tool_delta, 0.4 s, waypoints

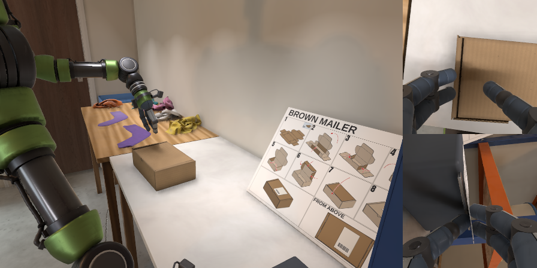R 83 364 255, 100 0 -4, 0 -100 0, 0, tips 0 -7 146, 12 8 146, -12 8 148. L -192 292 931, 20 97 13, 53 0 -84, 30, tips 0 24 145, 12 -23 147, -12 -23 147. Base. Camera 1222, 0 32 95, 100 1 0

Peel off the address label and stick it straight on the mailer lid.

R505540490500499501500t500516492i500491496m500487494 L500500500500500500501t500500500i500500500m500499500 B500500500
